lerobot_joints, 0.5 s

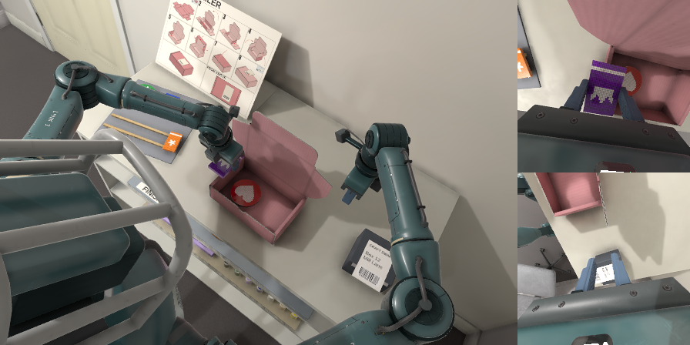R joints 103 30 -98 71 101 -92 -50, 560 -188 237, -1 0 -100, 100 1 -1, 28. L joints 87 38 -96 103 74 -78 68, 494 141 118, 22 0 -98, 1 -100 1, 54. Torso joints 420. Base. Camera 65 -217 968, 46 26 -85, 62 -78 9
{"right_j1.pos": 102.5, "right_j2.pos": 30.2, "right_j3.pos": -98.3, "right_j4.pos": 71.5, "right_j5.pos": 101.2, "right_j6.pos": -92.1, "right_j7.pos": -49.8, "right_grip.pos": 25, "left_j1.pos": 86.6, "left_j2.pos": 37.8, "left_j3.pos": -95.5, "left_j4.pos": 102.7, "left_j5.pos": 74.1, "left_j6.pos": -78.0, "left_j7.pos": 68.1, "left_grip.pos": 49, "t1.pos": 420.3, "forward.pos": 0.0, "left.pos": 0.0, "turn_left.pos": 0.0}

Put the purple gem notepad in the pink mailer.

{"right_j1.pos": 102.1, "right_j2.pos": 30.2, "right_j3.pos": -98.5, "right_j4.pos": 71.6, "right_j5.pos": 101.0, "right_j6.pos": -91.7, "right_j7.pos": -49.8, "right_grip.pos": 25, "left_j1.pos": 84.9, "left_j2.pos": 17.2, "left_j3.pos": -94.6, "left_j4.pos": 90.5, "left_j5.pos": 72.9, "left_j6.pos": -80.5, "left_j7.pos": 75.8, "left_grip.pos": 44, "t1.pos": 424.6, "forward.pos": 0.0, "left.pos": 0.0, "turn_left.pos": 0.0}
